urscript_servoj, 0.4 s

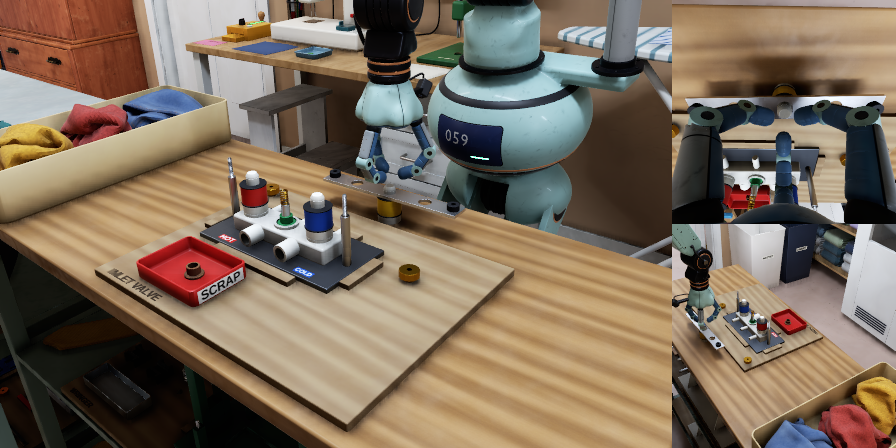R joints -11 26 116 -3 30 -50, 408 79 71, -1 0 -100, 46 89 -1, 24, tips 0 -20 132, 18 10 133, -18 10 132. Torso joints 270. Base. Camera 1068 603 436, -64 -62 -46, -68 73 -4
servoj([-0.1834, 0.4518, 2.0320, -0.0562, 0.5251, -0.8667])
rq_move(212)
set_thumb([0.000, -0.020, 0.132])
set_index([0.018, 0.010, 0.133])
set_middle([-0.018, 0.010, 0.132])
set_torso([0.270])
set_base([0.000, 0.000, 0.0000])

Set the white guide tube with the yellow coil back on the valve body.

servoj([-0.1850, 0.4998, 2.0354, -0.0686, 0.4675, -0.8771])
rq_move(211)
set_index([0.018, 0.010, 0.132])
